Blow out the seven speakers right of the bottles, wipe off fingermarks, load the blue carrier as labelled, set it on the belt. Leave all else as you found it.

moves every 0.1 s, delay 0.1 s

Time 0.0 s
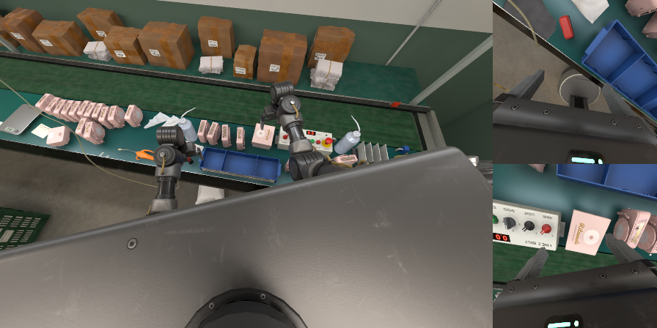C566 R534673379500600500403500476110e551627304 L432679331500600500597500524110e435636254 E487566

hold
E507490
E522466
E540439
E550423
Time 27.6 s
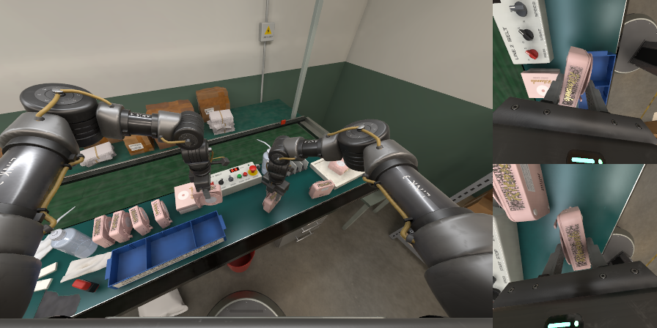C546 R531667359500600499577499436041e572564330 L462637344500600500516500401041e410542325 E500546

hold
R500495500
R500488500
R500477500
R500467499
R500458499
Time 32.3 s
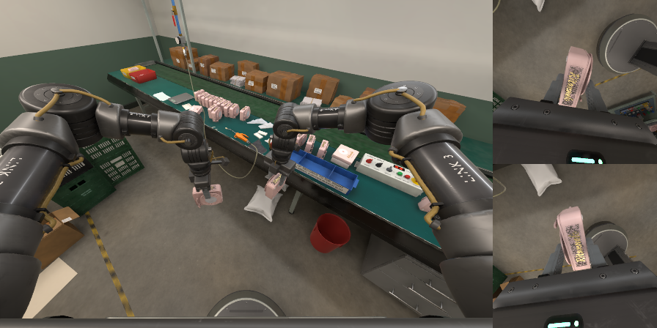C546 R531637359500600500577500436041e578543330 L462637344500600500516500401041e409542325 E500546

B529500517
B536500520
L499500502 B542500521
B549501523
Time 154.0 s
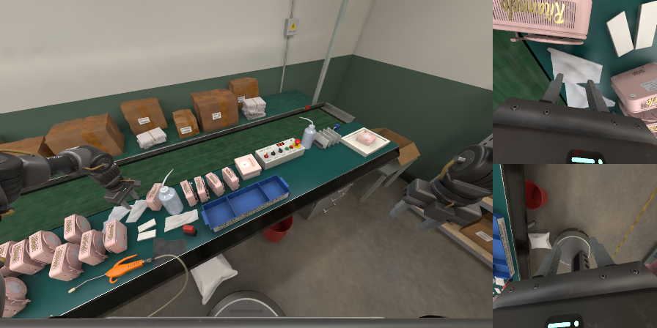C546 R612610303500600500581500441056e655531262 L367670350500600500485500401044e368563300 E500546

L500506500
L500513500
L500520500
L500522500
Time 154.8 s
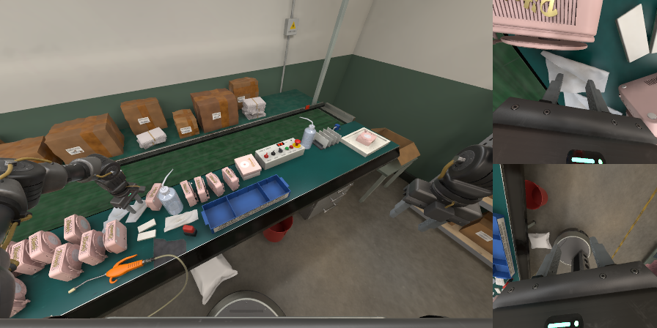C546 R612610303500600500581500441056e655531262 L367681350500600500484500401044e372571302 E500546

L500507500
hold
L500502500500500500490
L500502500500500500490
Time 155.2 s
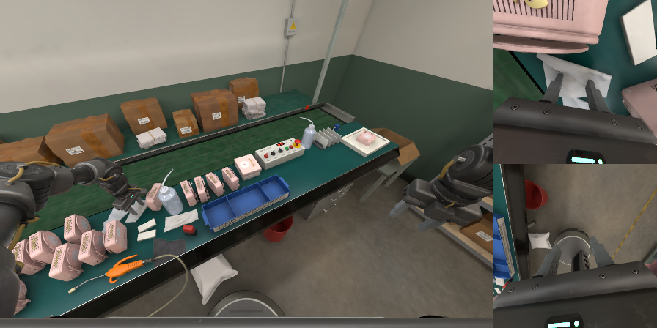C546 R612610303500600500581500441056e655531262 L367684350500600500485500401044e373574303 E500546

L500502500500500500490
L500502500500500500490
L500502500500500500490
L500502500500500500490
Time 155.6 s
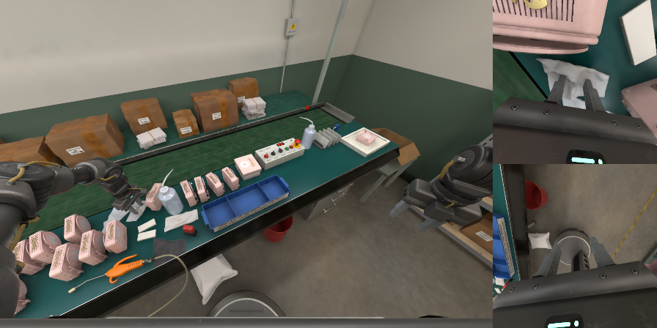C546 R612610303500600500581500441056e655531262 L367684350500600500485500401034e373574303 E500546

L500502501501500500490
L500502501501500500490
L500502500500500500490
L500502500500500500491
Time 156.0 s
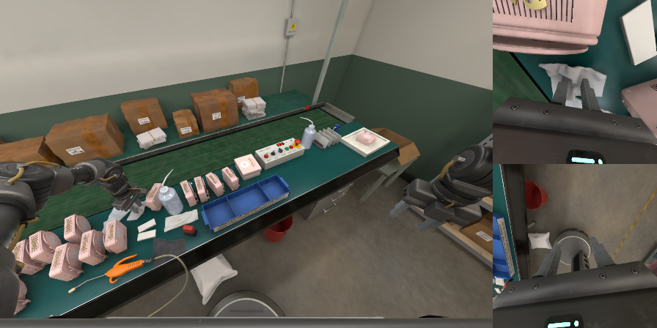C546 R612610303500600500581500441056e655531262 L367684350500600500485500401017e373574303 E500546

L500502501500500500493
hold
L500502500500500500495
hold
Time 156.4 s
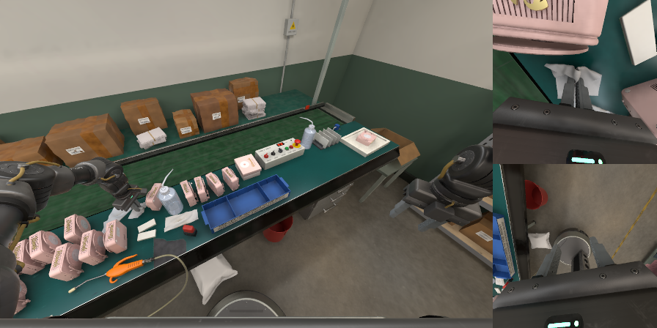C546 R612610303500600500581500441056e655531262 L367684350500600500485500401005e373574303 E500546

hold
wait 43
L500496500
L500488500
L499473501
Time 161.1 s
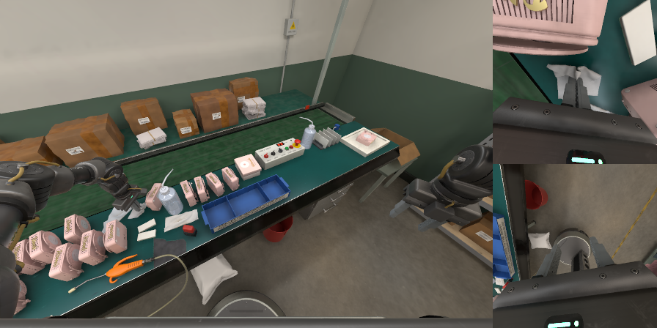C546 R612610303500600500581500441056e655531262 L367683350500600500484500401002e373573303 E500546

L500459501
L500449499
L500445499
L500443500
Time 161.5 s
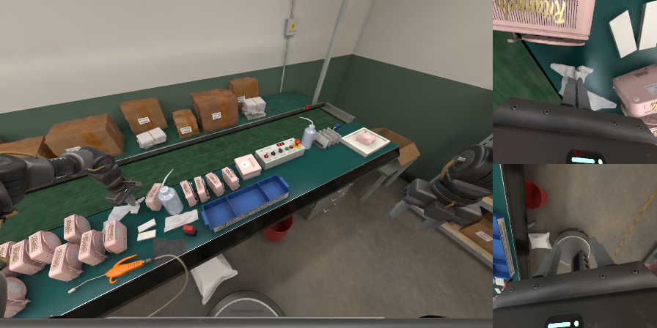C546 R612610303500600500581500441056e655531262 L367669350499600500485500401002e368563299 E500546

L502444499
L510451496500501500500
L520460492500503500500e495475492
L534475487499505500500
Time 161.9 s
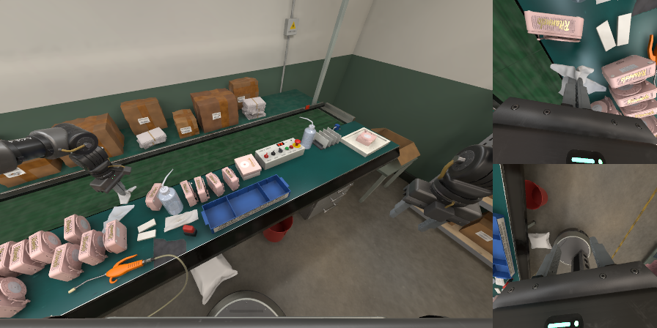C546 R612610303500600500581500441056e655531262 L369647349499600501484500401002e363550294 E500546

L545487483499507499500
L551497480499508499500
L554500480500509499500
L554501480500509500500
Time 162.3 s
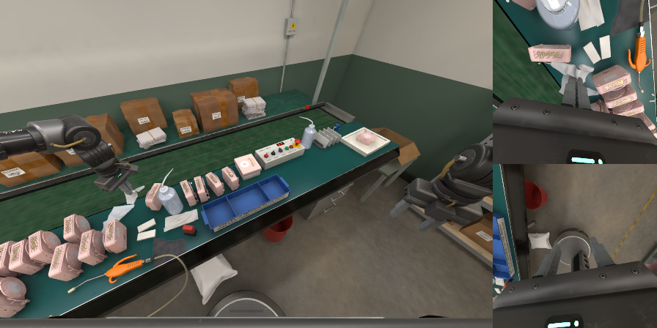C546 R612609303500600500581500441056e655531262 L385639343500600500476500403002e362545293 E500546

L555500480500509500500e514497516
L555500483499509500500e519496521
L556500487499509499500e525497525
L556501494499510499500
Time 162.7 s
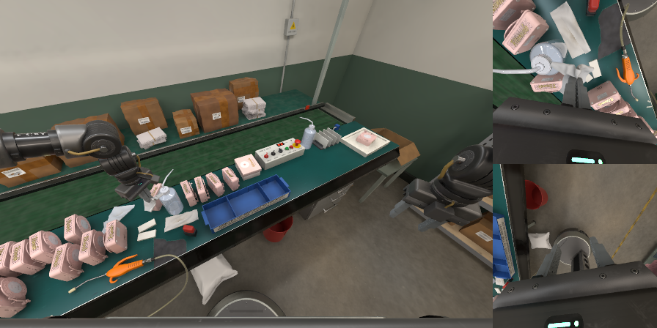C546 R612610303500600500581500441056e655531262 L408640336499600500464500407002e367545299 E500546

L556500502500511499500
L555500512500512500500
L551500523500512500500
L544500533500512500500
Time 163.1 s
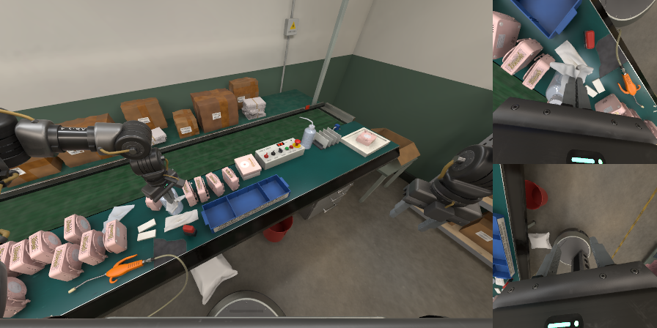C546 R612610303500600500581500441056e655531262 L430640336500600500450500413002e381545312 E500546

L537500541500511499500e545498523
L530500547501511499500
L525500551501510500500
L524500553501510500500
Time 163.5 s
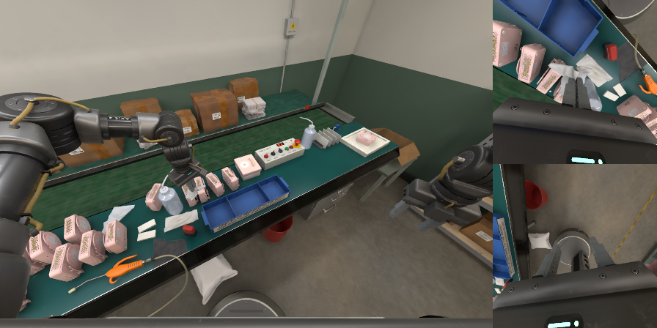C546 R612610303500600500581500441056e655532262 L445640352500600499437499422002e400545322 E500546

L523500552501510500500
L521504547501509500500
L518508540501508500500
L511511526501505500500
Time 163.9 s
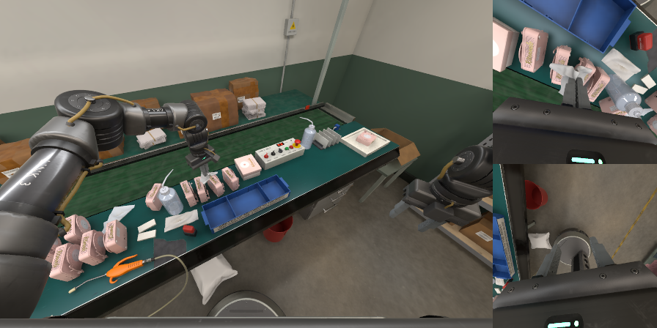C546 R612610303500600500581500441056e655532262 L455641373500600499427500432002e421547328 E500546

L504511513
L499509505
hold
L499500500
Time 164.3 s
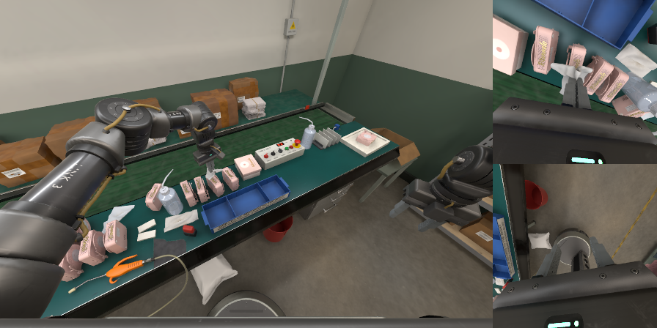C546 R612610303500600500581500441056e655532262 L458645380500600500424500435002e431552329 E500546

hold
hold
hold
hold
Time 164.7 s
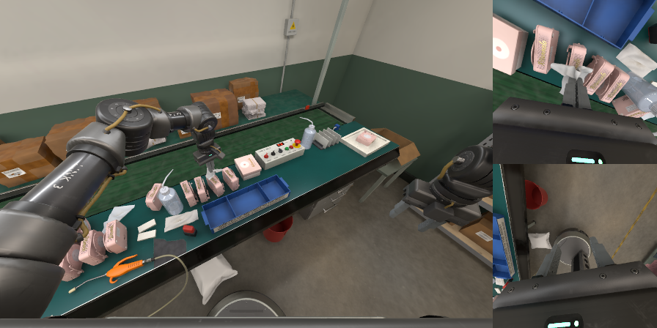C546 R612610303500600500581500441056e655532262 L458645380500600500424500435002e431552329 E500546

hold
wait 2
L500505500
L500511500
L500520499
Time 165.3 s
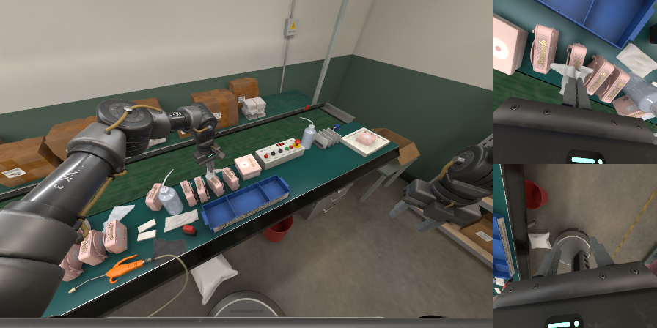C546 R612610303500600500581500441056e655532262 L458646380500600500424500435002e431552329 E500546

L500525500
L500527500
L500524500
L500518500
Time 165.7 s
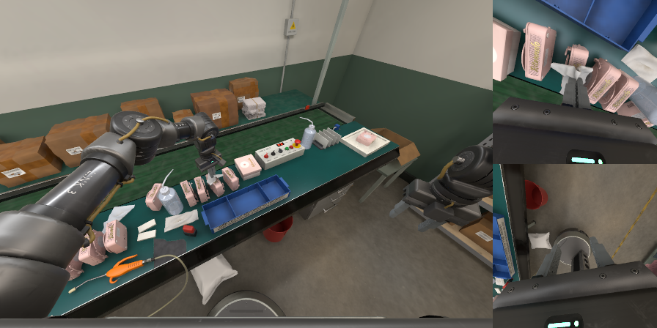C546 R612610303500600500581500441056e655532262 L458656380500600500424500435002e434559329 E500546

L500512500
L500508499
L500506500
L500504500
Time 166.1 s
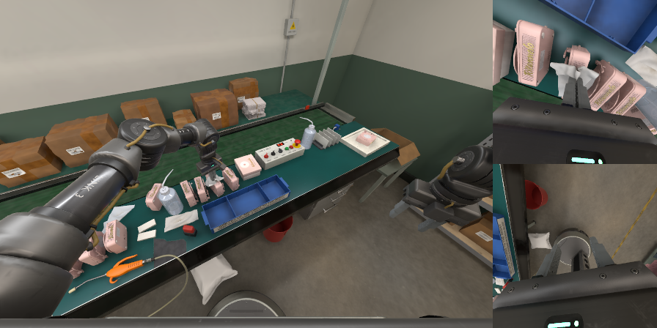C546 R612610303500600500581500441056e655532262 L458661380500600500424500435002e435564329 E500546

L500502500
hold
hold
L503501496
L506501493
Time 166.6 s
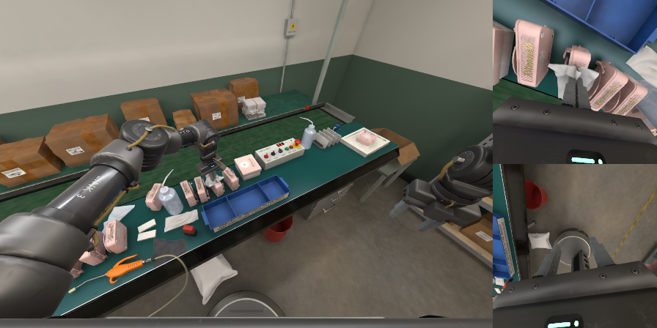C546 R612610303500600500581500441056e655532262 L458661380500600500424500435002e436564329 E500546

L503501496
L498501502
L492502509
L490502512
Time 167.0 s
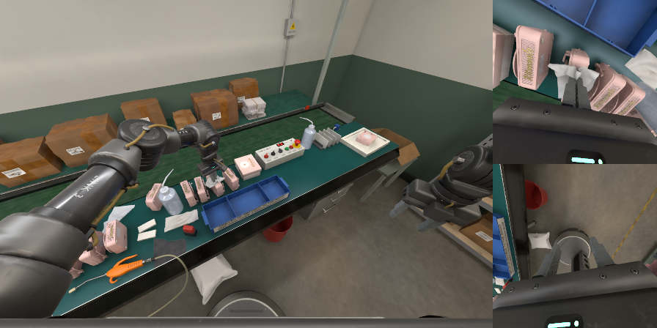C546 R612610303500600500581500441056e655532262 L459661379500600500424500435002e435564329 E500546

L494502506
L501502497
L508501490
L510501488
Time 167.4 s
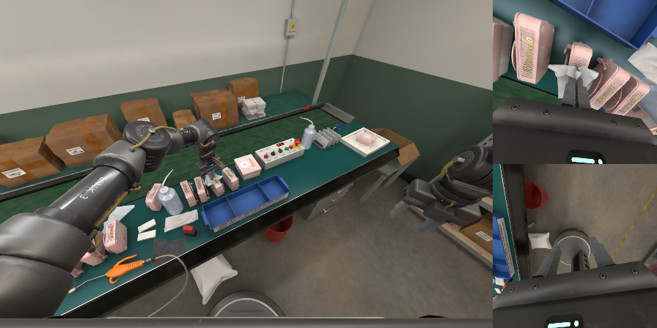C546 R612610303500600500581500441056e655532262 L457661381500600500424500435002e437565328 E500546

L505501494
L497501503
L491501510
L489502512
